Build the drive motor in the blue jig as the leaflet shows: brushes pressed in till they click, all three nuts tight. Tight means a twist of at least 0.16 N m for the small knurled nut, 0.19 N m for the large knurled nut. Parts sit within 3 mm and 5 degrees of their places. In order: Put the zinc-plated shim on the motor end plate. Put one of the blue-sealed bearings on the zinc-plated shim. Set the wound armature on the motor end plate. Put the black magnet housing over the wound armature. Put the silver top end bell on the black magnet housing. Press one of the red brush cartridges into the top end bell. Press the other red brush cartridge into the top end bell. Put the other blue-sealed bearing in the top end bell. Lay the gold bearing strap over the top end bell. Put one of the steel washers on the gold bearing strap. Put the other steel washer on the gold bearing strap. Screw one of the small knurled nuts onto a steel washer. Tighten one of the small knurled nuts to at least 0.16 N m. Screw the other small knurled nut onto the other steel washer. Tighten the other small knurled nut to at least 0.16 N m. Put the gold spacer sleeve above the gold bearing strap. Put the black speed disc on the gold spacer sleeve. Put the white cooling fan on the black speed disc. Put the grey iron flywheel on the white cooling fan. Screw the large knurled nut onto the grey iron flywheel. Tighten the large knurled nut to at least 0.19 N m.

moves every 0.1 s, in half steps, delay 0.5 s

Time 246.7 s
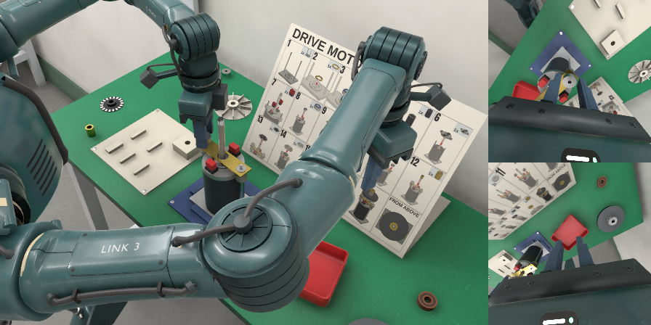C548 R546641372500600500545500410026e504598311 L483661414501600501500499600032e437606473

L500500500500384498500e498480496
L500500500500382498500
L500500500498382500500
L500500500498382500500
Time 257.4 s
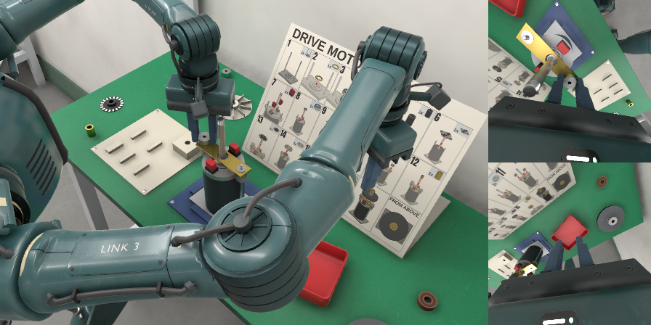C548 R545640372500600500545500411026e504598311 L483661414500600500407500538023e437604473

L502500500502620500500
L504500500502620500500e502502498
L504500500502592500500
L504498500502548500500
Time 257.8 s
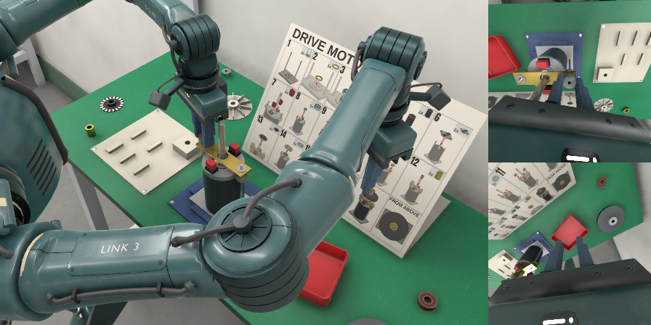C548 R545640372500600500545500411026e504598311 L483661414500600500468500595023e437607474

hold
hold
hold
L500500500500500500500
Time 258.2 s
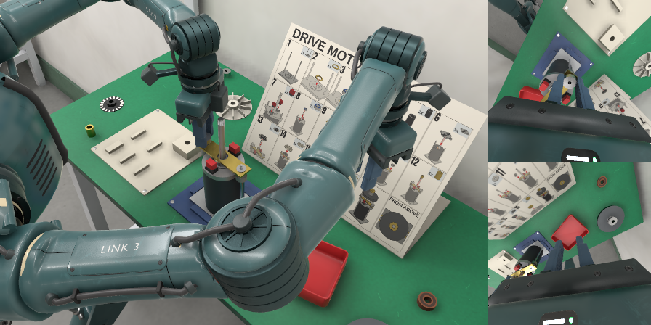C548 R545640372500600500545500411026e504598311 L483661414500600500545500589023e437608474

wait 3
L500500500500500500510
L500500500500500500509
hold
hold
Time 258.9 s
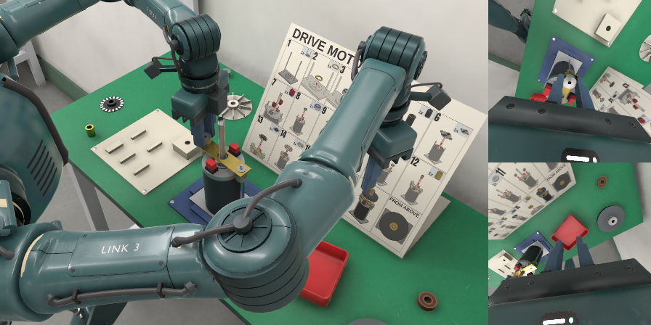C548 R546640372500600500545500411026e504598311 L483661414499600500551500586023e437608474

L502500500500480500500
L502500500500438498500
L502500498500400498500
L500500500500384500500
L500500500498384500500
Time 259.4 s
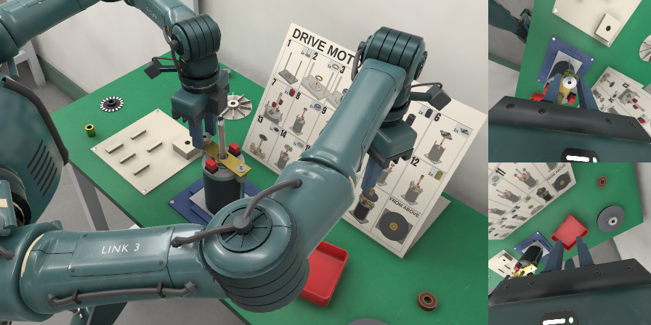C548 R546641372500600500545500411026e504598311 L483661414500600500551500586032e437608474

L500500500498384500500
L500500500500382500500e498482498
L500500500500382500500
L500500500500384498500
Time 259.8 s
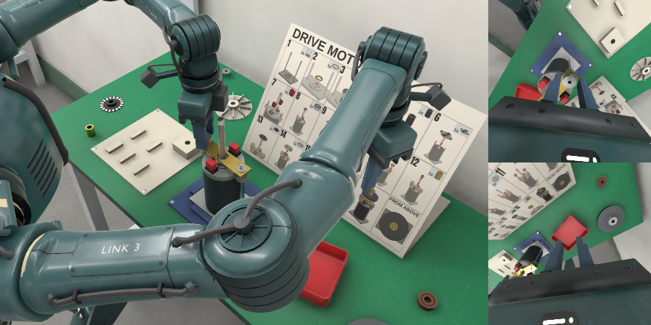C548 R546641372500600500545500411026e504598311 L483661414500600500503500600032e437607474

L500500500498382500500
L500498500498382500500
L500500500500382500500
L500500500500384500500e497478494
